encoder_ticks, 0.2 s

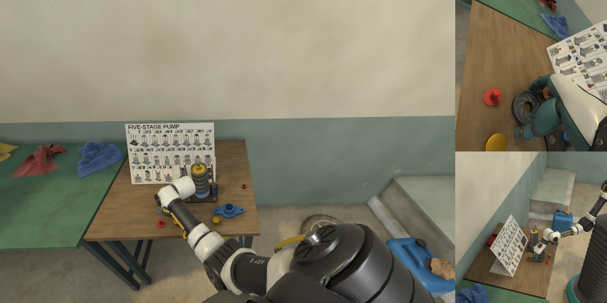R joints 25 -2 66 8 -56 -17, 578 -186 18, -1 0 -100, 97 26 -1, 84, tips 15 -2 124, 24 96 125, 7 96 125, -10 41 65, -21 39 59. Torso joints 444. Base. Head -42 41. Camera 56 -59 756, 57 -50 -65, -67 -75 0
2331,2025,2804,2140,1414,1855,84,15,-2,124,24,96,125,7,96,125,-10,41,65,-21,39,59,444,0,0,2048,1574,2510

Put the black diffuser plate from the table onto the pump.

2330,2025,2802,2140,1419,1854,84,15,-2,125,23,96,125,6,97,125,-10,41,66,-21,39,60,444,0,0,2048,1574,2510
